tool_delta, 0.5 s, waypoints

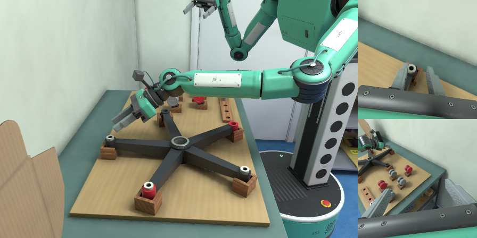R 80 195 1403, -62 46 -64, -74 -6 67, 110. L -181 419 734, -80 55 -22, -26 1 97, 36. Base. Camera 537, 1 48 88, 100 -1 0

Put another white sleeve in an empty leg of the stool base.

R500499499 L412590353472496519500 B500500500
